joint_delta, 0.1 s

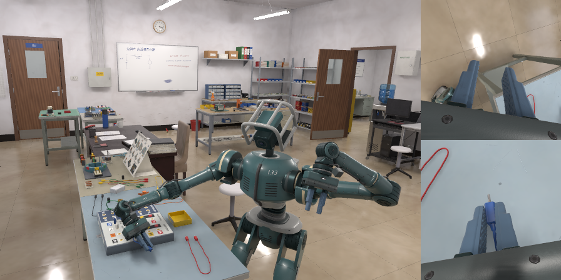R joints 56 42 -41 50 -73 93 -83, 559 -299 77, 1 78 -62, 99 -10 -10, 12. L joints 131 73 -87 116 -78 104 -102, 389 330 376, 44 0 -90, 50 -83 25, 30. Torso joints 351. Base. Camera 1411 594 846, -80 -55 -23, -57 82 2

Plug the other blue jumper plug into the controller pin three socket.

R503537516551537510658488 B500500500
